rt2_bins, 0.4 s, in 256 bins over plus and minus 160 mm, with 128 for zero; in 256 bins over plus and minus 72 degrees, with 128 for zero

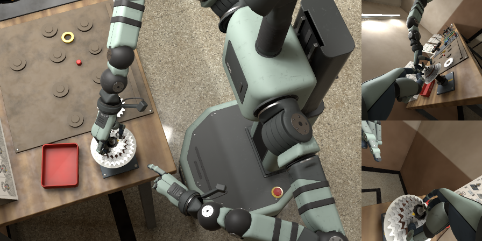R 499 52 979, -15 20 -97, 82 58 0, 38, tips 13 5 95, 13 74 96, 5 37 63, -8 34 55. L 406 208 998, 27 -39 -88, -50 72 -48, 0, tips 27 -65 79, 24 -93 102, 4 -34 54, -8 -32 49. Base. Camera 500 597 2453, -13 -35 -93, -95 31 1

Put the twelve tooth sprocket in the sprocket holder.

0 128 128 127 128 128 128 159 128 132 123 128 123 124 128 128 128 128 128 128 128 128 128 128 128 128 255 128 128 128 128 128 128 128 128 128 128 128 128 128 128 128
